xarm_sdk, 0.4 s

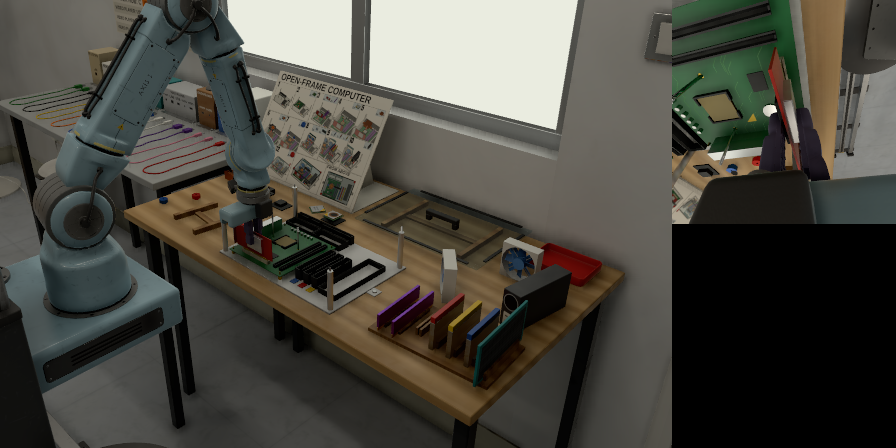R 410 -64 69, 1 -1 -100, -100 0 -1, 12. Base. Camera -375 -1028 742, 65 60 -46, 68 -73 0
arm.set_servo_cartesian([410.2, -63.6, 69.2, -179.6, -0.4, -90.1])
arm.set_gripper_position(137)
base.move(0.0, 0.0, 0.0)

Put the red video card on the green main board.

arm.set_servo_cartesian([410.8, -64.0, 69.7, -179.6, -0.4, -90.1])
arm.set_gripper_position(314)
base.move(0.0, 0.2, 0.0)
